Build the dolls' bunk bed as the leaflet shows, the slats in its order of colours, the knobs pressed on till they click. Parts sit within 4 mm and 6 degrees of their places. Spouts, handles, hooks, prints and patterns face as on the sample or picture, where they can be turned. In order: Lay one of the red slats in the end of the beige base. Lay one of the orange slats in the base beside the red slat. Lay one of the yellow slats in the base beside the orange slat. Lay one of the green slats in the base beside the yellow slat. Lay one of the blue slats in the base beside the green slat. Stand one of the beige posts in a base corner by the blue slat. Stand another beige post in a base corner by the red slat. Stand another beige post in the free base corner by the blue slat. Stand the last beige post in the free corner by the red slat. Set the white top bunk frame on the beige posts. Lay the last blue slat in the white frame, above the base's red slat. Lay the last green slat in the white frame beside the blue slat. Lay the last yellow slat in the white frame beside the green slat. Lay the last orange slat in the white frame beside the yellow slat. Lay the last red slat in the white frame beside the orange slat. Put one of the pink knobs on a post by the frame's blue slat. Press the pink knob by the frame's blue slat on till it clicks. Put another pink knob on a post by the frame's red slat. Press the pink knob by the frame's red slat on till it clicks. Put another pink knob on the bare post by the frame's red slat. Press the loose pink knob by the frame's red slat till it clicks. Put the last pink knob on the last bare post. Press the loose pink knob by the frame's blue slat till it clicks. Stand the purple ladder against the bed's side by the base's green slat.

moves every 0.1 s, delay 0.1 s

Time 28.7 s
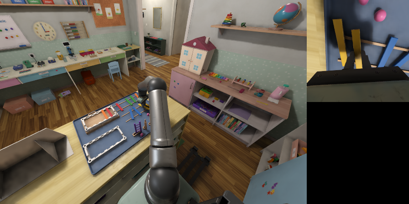C542 R480676434500600500447500415018e507570362

R473468489500503500500
R461471484500503500500
R454479481500504500500
R449487480500505500500
R448492479500506500500
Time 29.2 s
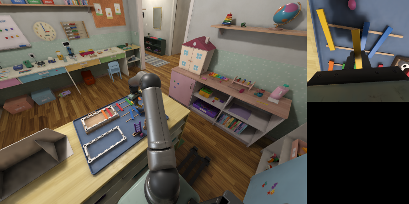C542 R464661427500600500443500418018e499561355

R448495479500505500500
R448496478500505500500
R448497479500505500500e475503494
R448498479500505501500
R448499479500505501500
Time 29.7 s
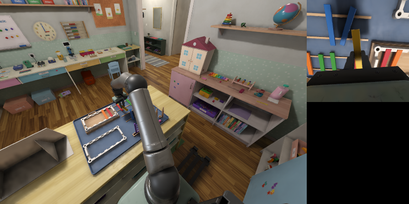C542 R432658415500600500434500425018e484561351

R448498479500505500500
R450499479500505500500
R452501480500505500500
R454503481500505500500
R456505483500504500500
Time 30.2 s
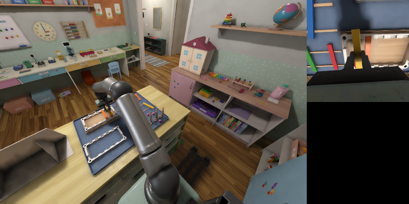C542 R405658403500600500427500432018e468566346

R462510485500503501500
R469514487500503501500
R482517493
R493516498
R499510500
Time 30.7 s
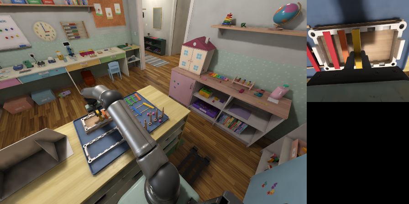C542 R389665397500600500423500436018e456576343

hold
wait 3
R501500500
R501501500
R500503500
R500505500
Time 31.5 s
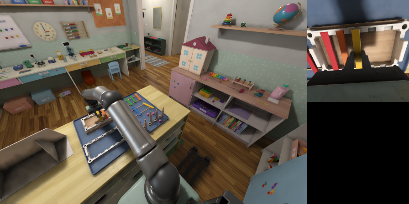C542 R389667397500600500424500436018e455577344

R500505500
R500505500
R500505500
R500505500
hold
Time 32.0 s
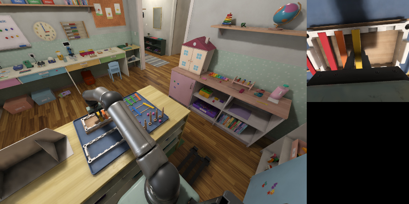C542 R389669397500600500424500436018e455578344

hold
R500501500500500500512
hold
hold
hold
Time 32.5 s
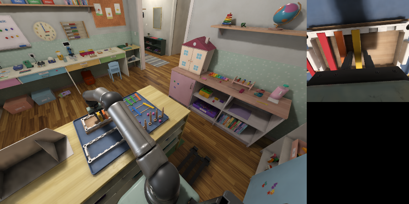C542 R389670397500600500424500436030e455579344

R500499500
R500493501
R502485503
R511478512502500501500
R521476523503500502500
R529480533503500503500
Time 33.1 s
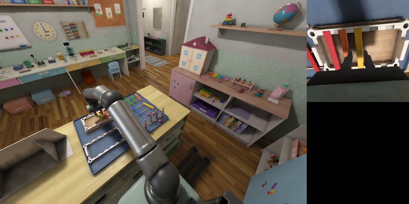C542 R391664399499600501424500436030e457575344

R533487538504500503500
R536494541504500503500
R536497541505500504507
R537499542505500504500
R537500541505500504500
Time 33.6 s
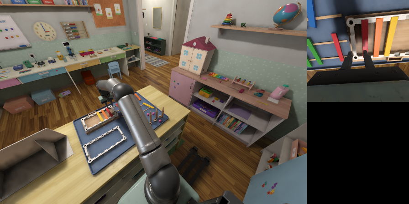C542 R409658419493599508424500436035e469571350

R536502541504500504500e526508517
R536504541504500504500e525512517
R536506541505500504500e523514517
R534509539505500503500
R529514534504500503500
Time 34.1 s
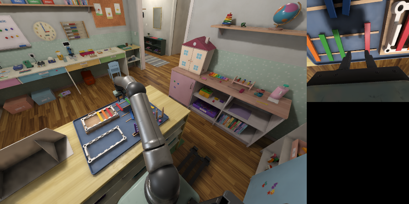C542 R429659442485598517424500435037e483575359

R523519526503500502500
R513519514502500501500
R504516504
R500509500
hold
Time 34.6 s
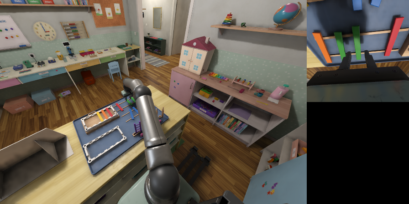C542 R439668453482596521424500435037e488584364

hold
R500500500
R500501500
R500507500
R500514500
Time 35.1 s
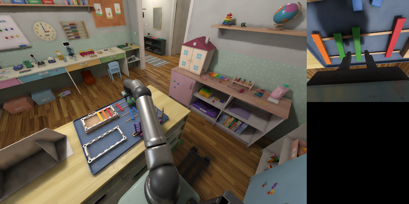C542 R439669454482596521424500435037e488584364

R500518500
R500516500
R500510500
hold
hold
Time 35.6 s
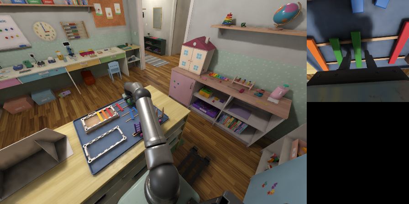C542 R439676454482596521424500435037e488588365

R500500500500500500463
hold
hold
hold
R500498500
R499492499
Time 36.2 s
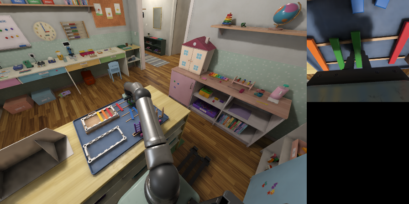C542 R439676454482596521424500435018e487588365

R498484497
R490473489
R481467480
R473471470
R467480464
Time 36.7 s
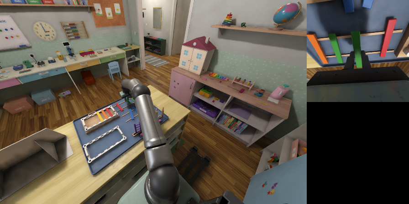C542 R434666449482596521424500435018e486579362

R464486461
R463490460
R463494459
R463496459
R463497459
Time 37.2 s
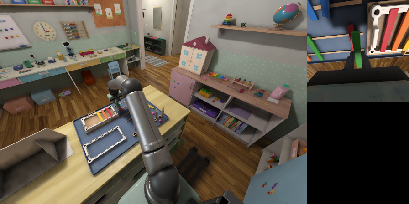C542 R415658428482596521424500435018e477565351

R463497459e482490482
R462498459
R462497460
R463498459
R465501461
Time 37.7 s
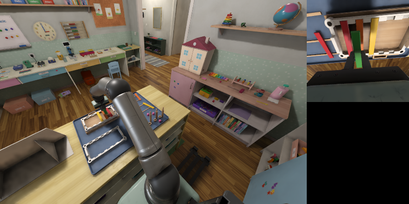C542 R395657405482596521424500435018e466559340

R471510469
R479519478
R490521489
R497518497
R500510500
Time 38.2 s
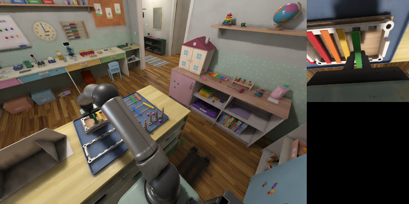C542 R381662390483596521424500435018e456562333

R500504500
hold
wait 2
R500500500
R500501500
R500503500
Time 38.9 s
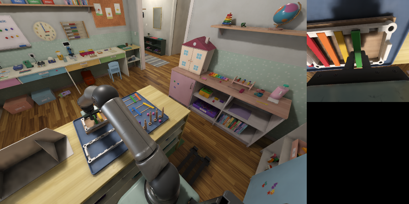C542 R381666390482596521424500435018e456563334

R500504500
R500505500
R500505500
R500505500
R500505500
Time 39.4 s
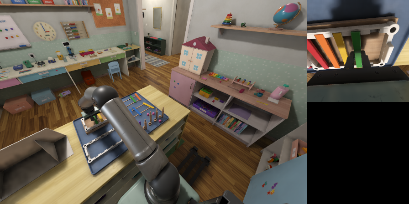C542 R381668390482596521424500435018e455564334

hold
hold
R500501500500500500512
hold
hold
hold
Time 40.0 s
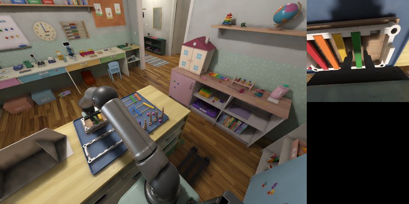C542 R381669390482596521424500435030e455565334

R500499500
R501492500
R504485501
R515478505499500499500
R529476511497500498500
R541481516497500498500
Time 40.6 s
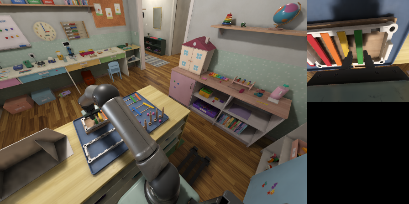C542 R384663391483596521424500435030e458561334

R548489518496500497500
R551494519496500497500
R552497520496500497500
R552500519496499497500
R552501519496499496507
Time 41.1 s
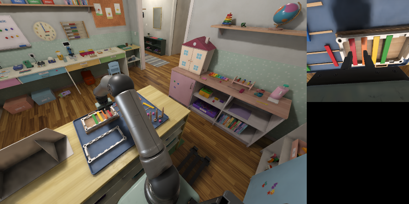C542 R407657400487598515424500435030e473553339

R553502519496500496500e528499513
R552503519496500496500
R552504519496500497500
R551504519496500497500
R552507519496499496500
